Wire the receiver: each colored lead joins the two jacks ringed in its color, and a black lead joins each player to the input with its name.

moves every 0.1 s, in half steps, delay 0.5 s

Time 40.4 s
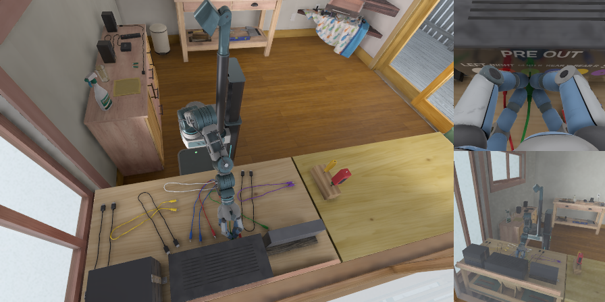C555 R521750305516570431420550532015t500485655i514500655m500519657r482500657e485665405

R503500487t500506497i490500494m500480489r521500488
R503500487t500500501i499500499m500488494r512500494
R501500486t500494503i507500504m500497499r503500499
R502502484t500493503i509500504m500499500r502500500
R502502484t500495502
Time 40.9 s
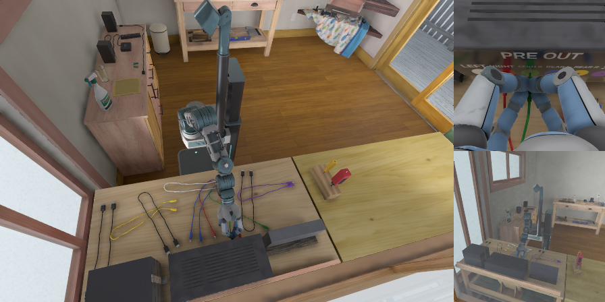C555 R521750304516570431420550532007t500490653i508500651m500517656r485500656e485665405

R501500486t500506496i492500495m500485492r516500492
Rt500515491i477500485m500472483r528500482
Rt500519488i471500480m500466477r534500476
Rt500514491i478500484m500468479r532500478
Ri479500485
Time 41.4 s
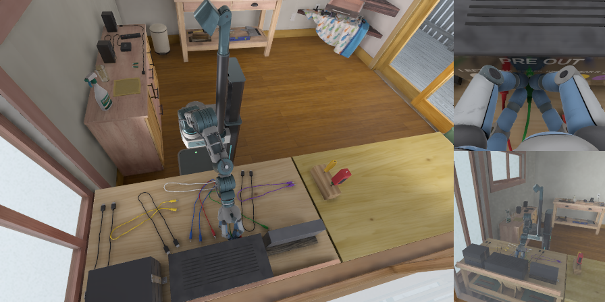C555 R521750303516571431419550532016t500484656i514500655m500519657r482500657e485666404

Rt500514492r530500479
hold
hold
Rt500510494i484500489m500474483r526500483
Rt500504498i492500495m500482490r518500490
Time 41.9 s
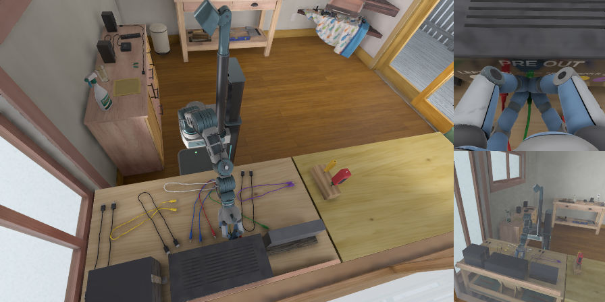C555 R521750302516571431419550532007t500490652i508500651m500516655r486500655e485667403

Rt500498501i501500500m500490495r510500495
Rt500493503i509500504m500499500r501500500
Rt500493503i509500504m500499500r501500500
Rt500496502i506500503m500497499r503500499
Rt500506497i489500494m500482491r518500491
R502502491t500515491i476500484m500470481r529500481
R500504490t500518489i473500481m500467478r533500477
R501504488t500514491i479500485m500469479r531500478
R501500486r530500479
R501498486i480500486
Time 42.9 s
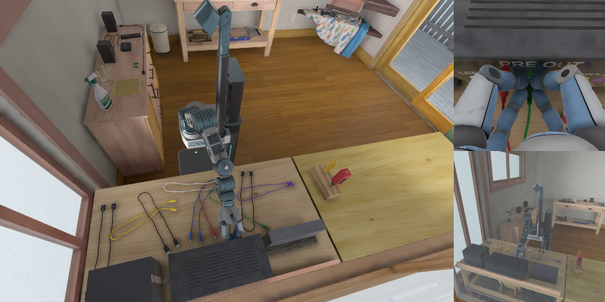C555 R521750302516571431419550532014t500486654i515500654m500519656r483500656e485667403

R502498484
R501500486t500514492i479500486
R501502486t500511494i484500489m500474483r526500483
Rt500505498i492500495m500482490r519500490
Rt500499500i500500499m500490495r510500495
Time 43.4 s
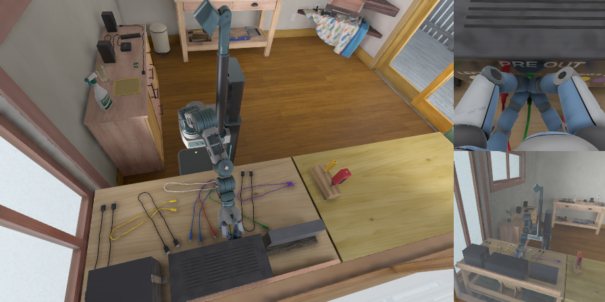C555 R521750302516571431419550532006t500490652i507500650m500515655r486500655e485667403

Rt500493503i509500504m500499500r501500500
Rt500492503i509500504m500500501r501500500
Rt500493503i507500503m500498499r502500499
Rt500503498i492500495m500484491r517500491
R500502487t500505498i489500494m500481490r519500489
R500502493t500499500i497500498m500489494r510500494
